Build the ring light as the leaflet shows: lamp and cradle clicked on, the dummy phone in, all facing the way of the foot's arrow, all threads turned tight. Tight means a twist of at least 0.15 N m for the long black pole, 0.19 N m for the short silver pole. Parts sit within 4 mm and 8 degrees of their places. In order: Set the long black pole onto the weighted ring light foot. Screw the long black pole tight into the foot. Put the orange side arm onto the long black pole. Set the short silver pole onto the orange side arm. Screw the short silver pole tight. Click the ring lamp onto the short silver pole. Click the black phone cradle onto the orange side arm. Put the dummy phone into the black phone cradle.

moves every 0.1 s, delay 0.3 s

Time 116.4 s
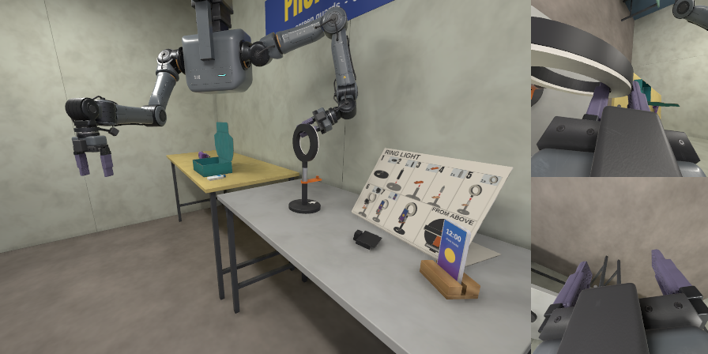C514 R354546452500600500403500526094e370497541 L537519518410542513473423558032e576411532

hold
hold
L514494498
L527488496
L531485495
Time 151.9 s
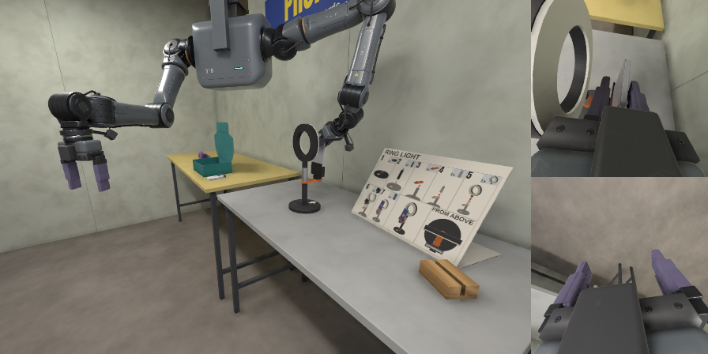C514 R377546411500600500404500528094e394497500 L558535514464557574590500543030e592418470

L503474486
L490476510
L486482519
L488490516
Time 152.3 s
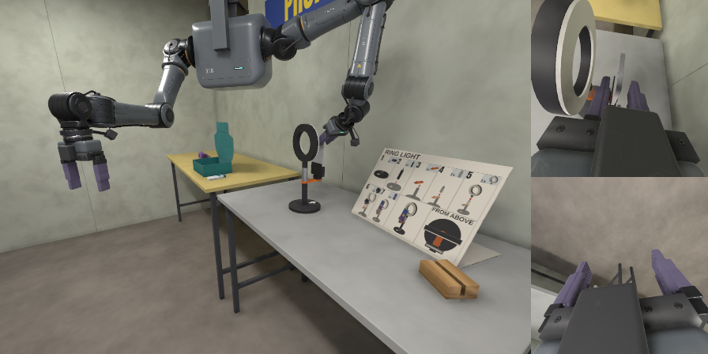C514 R377546411500600500404500528094e394497500 L561529507464558573590500543030e589412469

L492495511
L497498506
hold
hold
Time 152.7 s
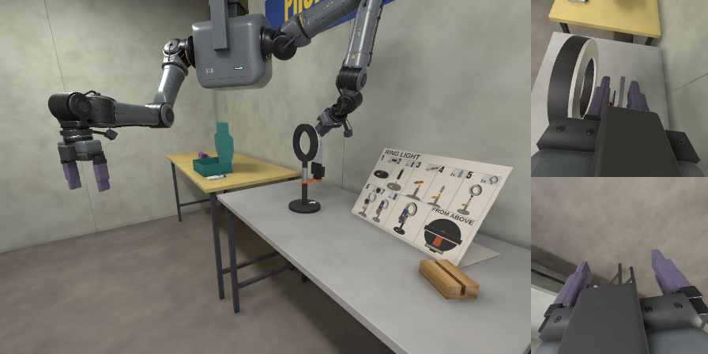C514 R377546411500600500404500528094e394497500 L555522514464557574590500543030e588404471

L499500500
hold
L501498498
L507489485
L514478471500500500540
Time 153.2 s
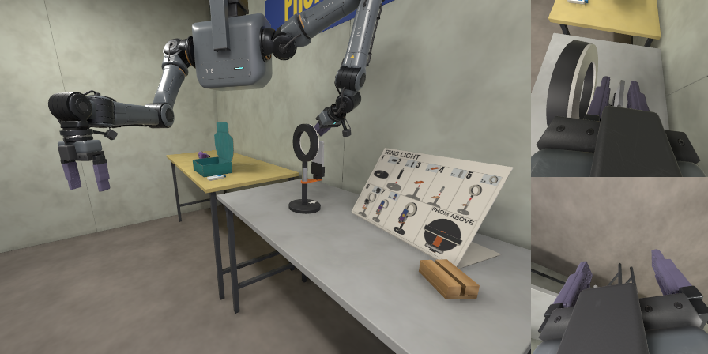C514 R377546411500600500404500528094e394497500 L555522515464557574590500543030e588403471

L518471461500500500540
L520468458500500500540e478470495
L521468460500500500540e476474493
L522471464500500500540
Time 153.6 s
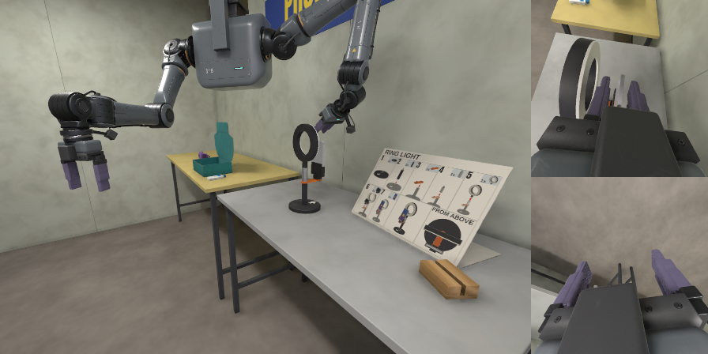C514 R376546411500600500404500528094e394497500 L558517508464557574590500543030e585398470

L518478474501500500540
L512486484501500500533
L506493492
L503497497
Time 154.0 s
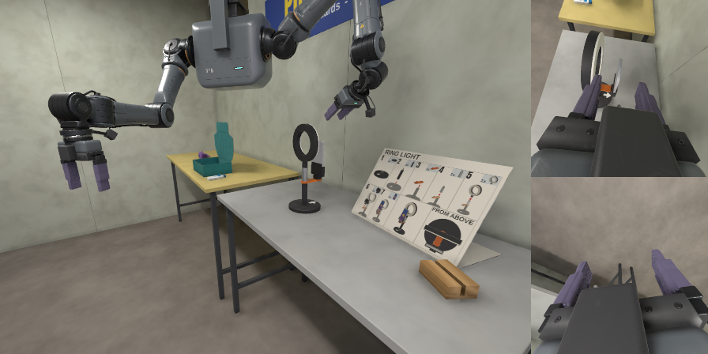C514 R377546411500600500404500528094e394497500 L567503491465558573590500544061e576386468

hold
hold
hold
hold
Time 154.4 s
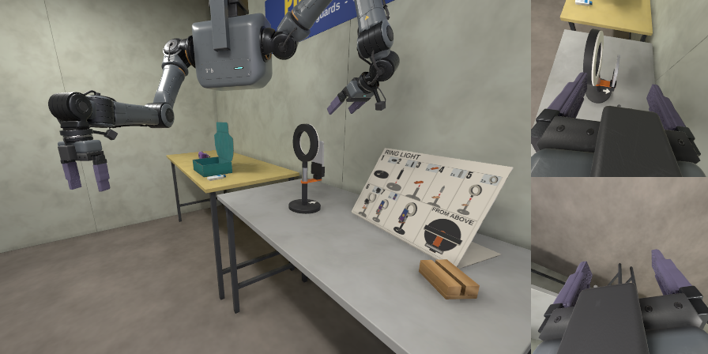C514 R377546411500600500404500528094e394497500 L571499486464557574590500544094e572384467

hold
hold
hold
hold
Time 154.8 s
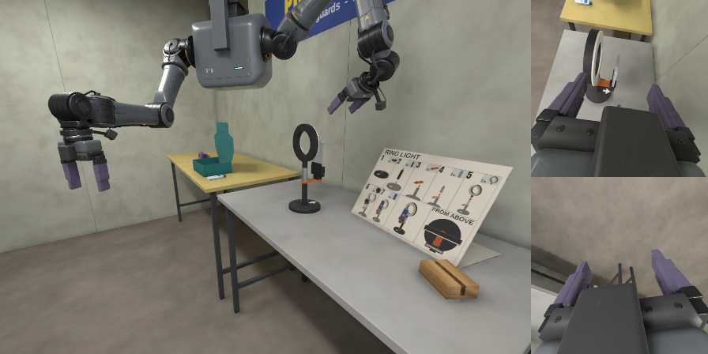C514 R377546411500600500404500528094e394497500 L571499486465557574590500544094e572384467

hold
hold
hold
hold
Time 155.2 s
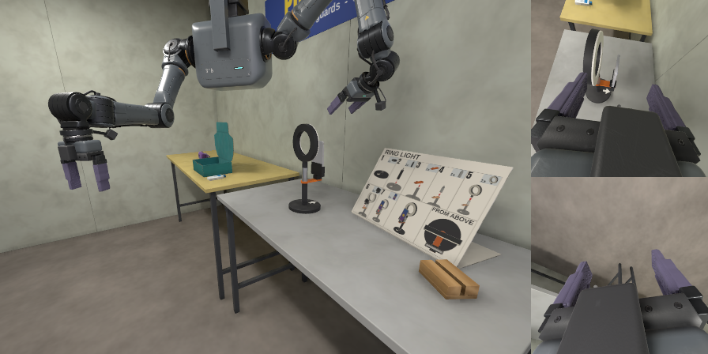C514 R377546411500600500404500528094e394497500 L571499486465557574590500544094e572384466

done
